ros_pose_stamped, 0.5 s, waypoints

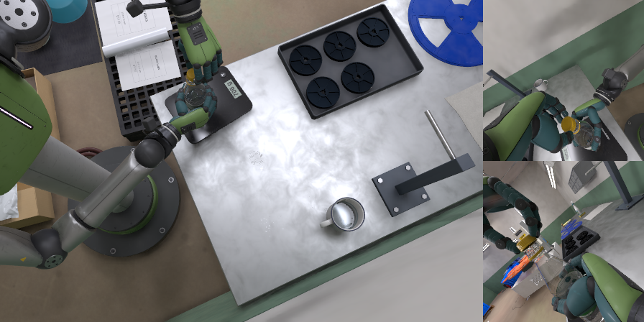R 308 375 129, -45 87 -21, 89 46 1, 36, tips 15 17 123, 20 67 125, 4 68 125, -12 74 121, -27 77 109. L 323 365 249, -7 -14 -99, -87 49 0, 24, tips 15 -26 124, 21 -68 125, 4 -63 125, -12 -60 122, -27 -62 109. Camera 627 56 1071, -12 21 -97, 87 49 0
right_pose: {position: {x: 0.3083, y: 0.3753, z: 0.1288}, orientation: {x: -0.400, y: -0.666, z: -0.329, w: 0.537}}
right_gripper: {position: 0.0357}
right_thumb: {thumb_x: 0.0151, thumb_y: 0.0173, thumb_z: 0.1233}
right_index: {index_x: 0.0204, index_y: 0.0674, index_z: 0.1245}
right_middle: {middle_x: 0.0039, middle_y: 0.0685, middle_z: 0.1251}
right_ring: {ring_x: -0.0123, ring_y: 0.0742, ring_z: 0.1212}
right_little: {little_x: -0.0273, little_y: 0.0773, little_z: 0.1088}
left_pose: {position: {x: 0.3226, y: 0.3648, z: 0.2492}, orientation: {x: 0.504, y: -0.860, z: 0.043, w: 0.069}}
left_gripper: {position: 0.0245}
left_thumb: {thumb_x: 0.0147, thumb_y: -0.0257, thumb_z: 0.1243}
left_index: {index_x: 0.0212, index_y: -0.0675, index_z: 0.1249}
left_middle: {middle_x: 0.0041, middle_y: -0.0629, middle_z: 0.1253}
left_ring: {ring_x: -0.0123, ring_y: -0.0604, ring_z: 0.1220}
left_little: {little_x: -0.0274, little_y: -0.0618, little_z: 0.1091}

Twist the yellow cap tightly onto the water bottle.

right_pose: {position: {x: 0.3084, y: 0.3749, z: 0.1269}, orientation: {x: -0.400, y: -0.666, z: -0.328, w: 0.537}}
right_gripper: {position: 0.0209}
right_thumb: {thumb_x: 0.0136, thumb_y: 0.0534, thumb_z: 0.1132}
right_index: {index_x: 0.0200, index_y: 0.0468, index_z: 0.1183}
right_middle: {middle_x: 0.0041, middle_y: 0.0551, middle_z: 0.1201}
right_ring: {ring_x: -0.0119, ring_y: 0.0687, ring_z: 0.1202}
right_little: {little_x: -0.0268, little_y: 0.0732, little_z: 0.1088}
left_pose: {position: {x: 0.3204, y: 0.3602, z: 0.2447}, orientation: {x: 0.505, y: -0.861, z: 0.033, w: 0.056}}
left_gripper: {position: 0.0096}
left_thumb: {thumb_x: 0.0147, thumb_y: -0.0358, thumb_z: 0.1222}
left_index: {index_x: 0.0210, index_y: -0.0639, index_z: 0.1240}
left_middle: {middle_x: 0.0045, middle_y: -0.0571, middle_z: 0.1230}
left_little: {little_x: -0.0275, little_y: -0.0617, little_z: 0.1091}
